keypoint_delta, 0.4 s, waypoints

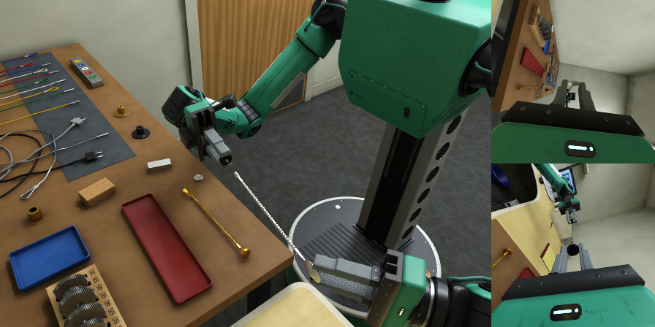R -38 438 548, 49 0 -87, -6 -100 -4, 22. L 106 442 304, -94 0 34, 0 -100 -1, 23. Camera 651, 0 64 77, 100 -1 0

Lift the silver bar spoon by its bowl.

R504502491499478498502522500 L500500500500522500500477500
